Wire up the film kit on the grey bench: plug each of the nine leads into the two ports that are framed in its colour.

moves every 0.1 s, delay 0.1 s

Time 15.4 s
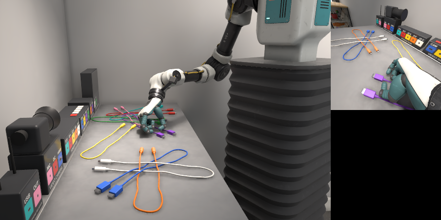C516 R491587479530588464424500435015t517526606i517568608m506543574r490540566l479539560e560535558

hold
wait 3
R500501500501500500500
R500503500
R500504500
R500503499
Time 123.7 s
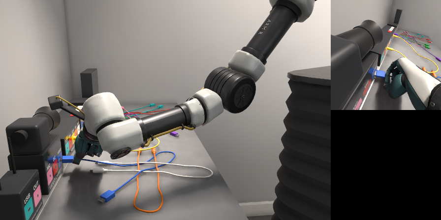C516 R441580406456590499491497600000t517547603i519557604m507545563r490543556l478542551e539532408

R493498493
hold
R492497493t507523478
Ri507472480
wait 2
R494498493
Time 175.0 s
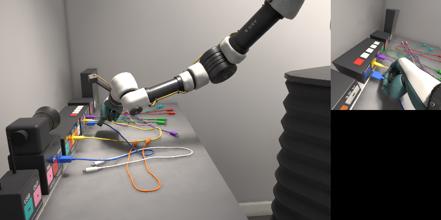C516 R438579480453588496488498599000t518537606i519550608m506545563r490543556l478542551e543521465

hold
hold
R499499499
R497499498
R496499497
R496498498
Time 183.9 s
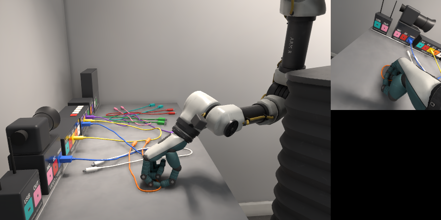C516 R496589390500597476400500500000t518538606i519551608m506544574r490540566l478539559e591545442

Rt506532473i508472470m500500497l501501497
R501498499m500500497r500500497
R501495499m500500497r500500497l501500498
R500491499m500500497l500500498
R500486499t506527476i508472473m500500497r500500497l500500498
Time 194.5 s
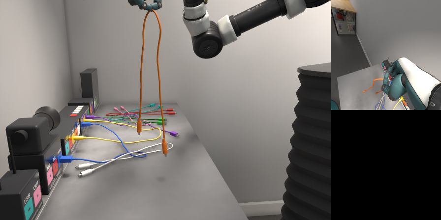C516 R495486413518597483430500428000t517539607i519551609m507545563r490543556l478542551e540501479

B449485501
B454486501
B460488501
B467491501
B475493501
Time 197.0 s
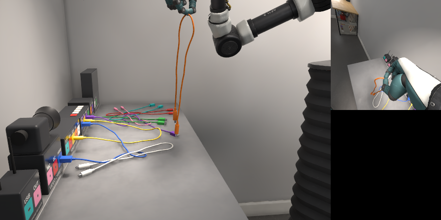C516 R515487433507597475429487431000t517539607i519551609m507545563r490543556l478542551e559506503

R509500467492508513500
R509500467497508508500t503520486i505480483
R508500468501508503500t503519487i505481484
R508500470504508499500t504522484i506478481
R508501470505508497500t504525481i506476478
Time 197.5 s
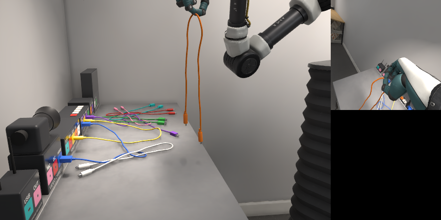C516 R518488418491595469423473442000t517539607i519551609m507545563r490543556l478542551e569520463

R509501468506508496500t505527477i507474474
R510504467507508495500t506529474i508472471
R510507468508507494500t507531470i509471467
R509511471509506492500
R507514475509505491500t506530473i508471470
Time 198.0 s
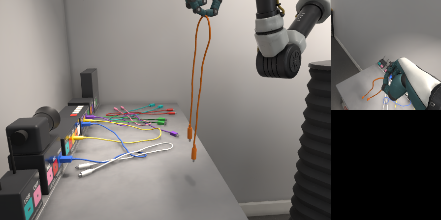C516 R522491401497598481414487451000t517540607i519552609m507545563r490543556l478542551e583513430

R505518482507502493500t505526478i507473475m500501499r500501499l500501499
R504522490504498496500t504522482i506475479m500501498r500501498
R503525498502494498500t503519486i505478483
R501527505501491500500t503516489i504481486r500500499
R500528513501489501500t503516488
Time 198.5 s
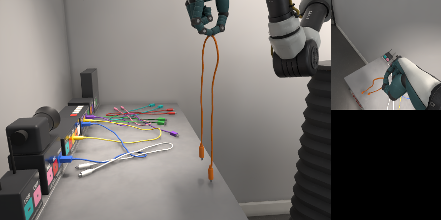C516 R524503395506599490415500448000t517540607i519552609m507546561r490544554l478543550e588517431

R500528520501488501500m500500501r500500501l501499501
R499526527500487501500
R499525532500486501500
R498525535501485501500m500500501
R498526535501485501500
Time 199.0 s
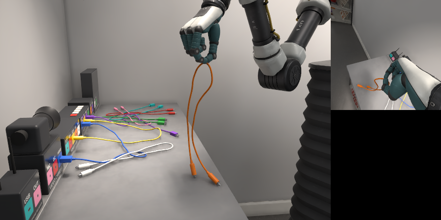C516 R523519409506600493429500429000t517540607i519552609m507546562r490544555l478542550e583530456

R499526535501485501500t503519487i505480484
R499525535500485501500t503518487i504481484
R499525535500485500500t503519487
R499525535500485500500t504522484i506478481
R498526533500485501500t504524480i506476477
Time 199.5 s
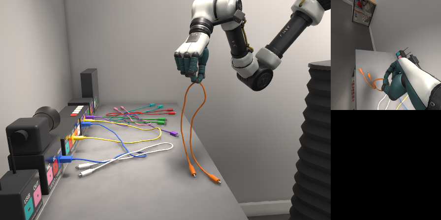C516 R521533428506600497452500412000t517540607i519552609m507546562r490544555l478542550e579529496

R498527531500484501500t505527477i507474474
R499528528500484501500t506529474i508472471
R499530525500483501500
R499532523500482501500
R498532521500482502500t505526478i507474475m500500499
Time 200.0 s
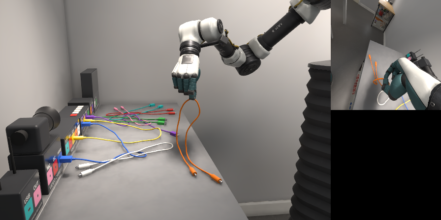C516 R520550444505600499481500402000t517540607i519552609m507546562r490544555l478542550e580520518

R498532521500481502500t504524480i506475477
R499533521500481502500t503520485i505478482r500500499
R499533521500481502500t503516488i504482485
R500532521500481501500t503517488
R499531521500482501500m500500501r500500501
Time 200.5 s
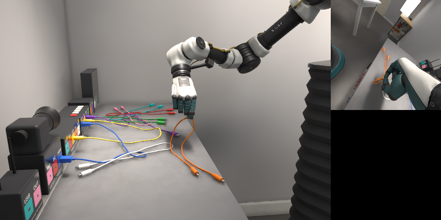C516 R519568456502600500516500401000t517540607i519552609m507546561r490544555l478542550e580521517

R499531520500483502500
R499528519500485502500
R500523516500488501500
R500519512501493501500
R500515509
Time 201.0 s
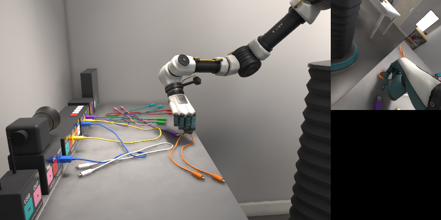C516 R518584466501600500541499409000t517540607i519551609m507546562r490544556l478542551e579524511

R501510506
R501506504
R500502502
R500500501500500500500
hold
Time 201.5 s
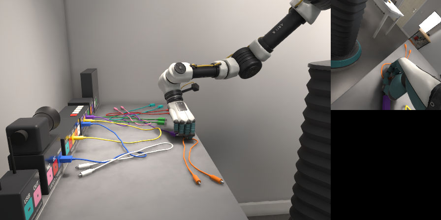C516 R517588469500600500542500409000t517540607i519552609m507546562r490544556l478542551e579524510

hold
Rt503517488i504482486
Rt501510493i502490491m500499503r500498502l500499501
Rt501497499i500504497m500498507r500499503l501498505
Rt500490500i498513498m500498511r500498509l501497506
Rt500487501i498515499r500498508l501499507
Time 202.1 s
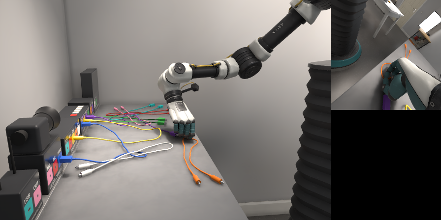C516 R517589469500600500542500409000t518537606i519555607m507543569r490542560l479539555e579524510

Ri498511501m500500502
Rt500496500m499500502r500500502
Rr500500501l500500501
R501497500t500501499i500499500
R501496500
R501493500
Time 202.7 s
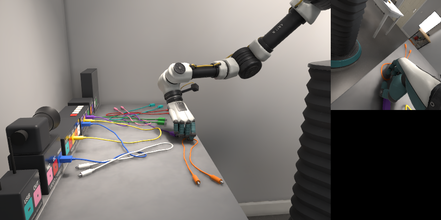C516 R517588469500600500542500409011t518528606i517566608m506543574r490540566l479539559e579524510

R502488499
R501482500
R501475500500502500500
R499472501500505500500
R497476503500514499500
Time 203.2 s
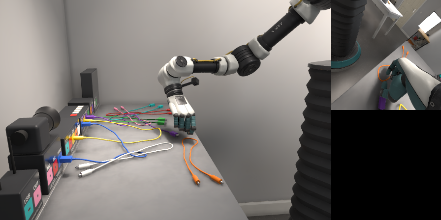C516 R517578469500600500539500408011t518528606i517566608m506543574r490540566l479539559e578520517

R494482506500523498500
R491488509500532498500
R490493511500537497500
R490495510499538497500
R490495509499536498500
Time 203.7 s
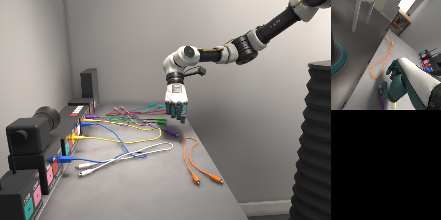C516 R513573474504600500489500401011t518528606i517566608m506543574r490540566l479539559e582509533

R491496508499532498500
R492496507499530498500
R493496507499528499500
R493496506499526499500
R494497506499525499500
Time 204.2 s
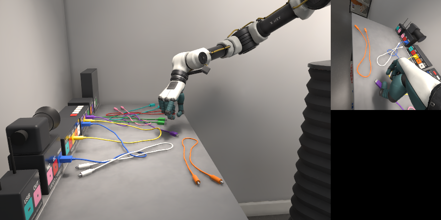C516 R508571478506600495437500423011t518528606i517566608m506543574r490540566l479539559e585502541

R494497506499526499500
R494497506498526499500
R493496506498528499500
R492496507498530499500
R491496508498533499500
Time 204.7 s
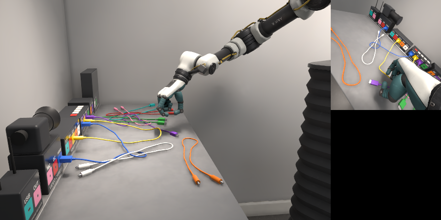C516 R504570482504599489408500462011t518528606i517566608m506543574r490540566l479539559e590506541

R490496509498537500500
R490495509498539500500
R489495509497541500500
R488495509497542501500
R488496510498543501500
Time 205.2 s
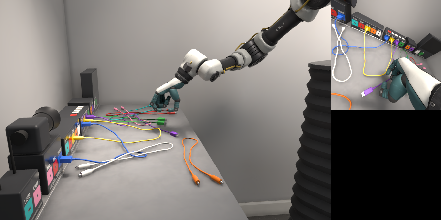C516 R498568487495598483405500530011t518528606i517566608m506543574r490540566l479539559e593521529

R489496510498543501500
R489495509498543502500
R489495509499542502500
R489496508499540502500
R490496507500537502500
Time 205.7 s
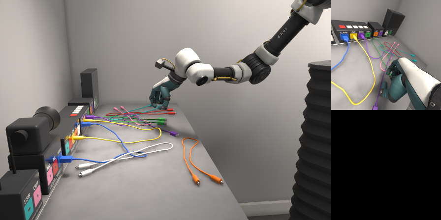C516 R491567493480597489455500589011t518528606i517566608m506543574r490540566l479539559e585531505

R493497505500527501500
R496497503500517500500
R499497502500509500500
hold
hold
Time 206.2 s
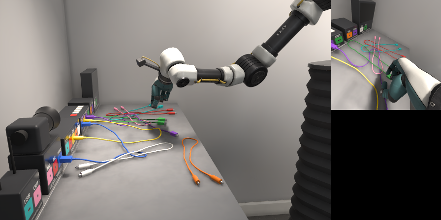C516 R487566495476597497490500599011t518528606i517566608m506543574r490540566l479539559e579529495

hold
hold
hold
R501499501
hold
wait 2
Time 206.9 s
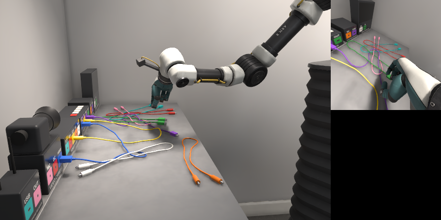C516 R487566495476597497490500599011t518528606i517566608m506543574r490540566l479539559e579529495

hold
B500496500
B500489500
B500481499
B499474499
B499469499
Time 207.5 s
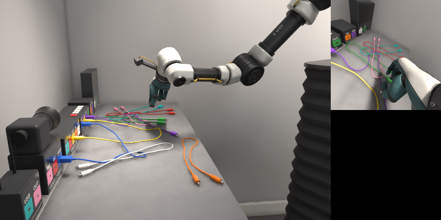C516 R483566502476597497490500599011t518528606i517566608m506543574r490540566l479539559e574529501

B499464499
B499459499
B499456499
B500453499
B500451499
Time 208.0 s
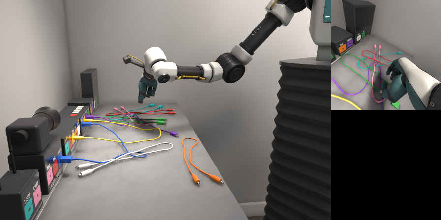C516 R470566521476597497490500600011t518528606i517566607m506543574r490540566l479539559e561529520

B499451499
B499453499
B499454499
B499457498
B499461498
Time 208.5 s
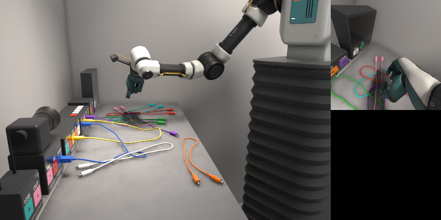C516 R454566542476597497491500600011t518528606i517566608m506543574r490540566l479539559e546529541

B500467499
B500472500
B499479500
B499485500
B500493499
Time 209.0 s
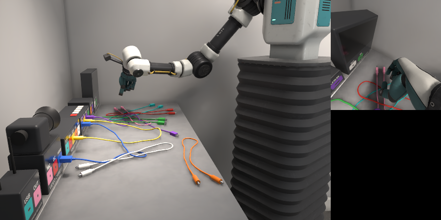C516 R446566554476597497491500600011t518528606i517566608m506543574r490540566l479539559e538530552

hold
hold
hold
hold
hold
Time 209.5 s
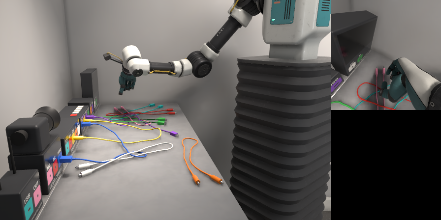C516 R446566554476597498491500600011t518528606i517566608m506543574r490540566l479539559e538529553

hold
hold
hold
R500504498
R498511496
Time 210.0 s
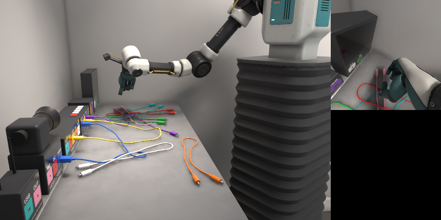C516 R446567555476597498491500600011t518528606i517566608m506543574r490540566l479539559e538529552

R495520493500499500500
R494525491
R495522492
R497514495500499501500
R499506497
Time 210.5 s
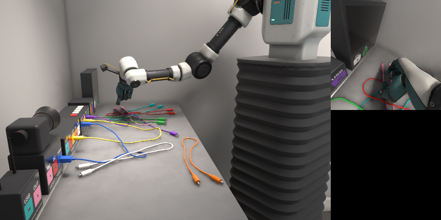C516 R443578551476597497490500599011t518528606i517566608m506543574r490540566l479539559e536530545

hold
hold
hold
R496501500
R490506500
R485511499501500500500
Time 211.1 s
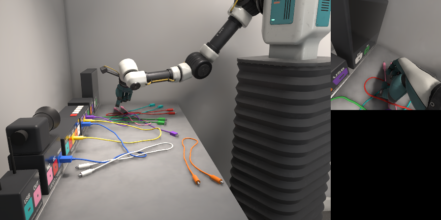C516 R441580551476597497489500599011t518528606i517566608m506543574r490540566l479539559e535529542

R484515499
R488515499
R495513500
R500509500
R502504500t500505500i501495500
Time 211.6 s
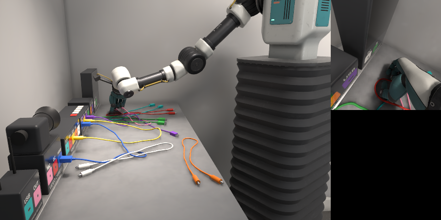C516 R435588551476597498489499599011t518528606i517566608m506543574r490540566l479539559e528523534

R502500500
hold
Ri500495500
Ri500495500
Rt499502500i500495500
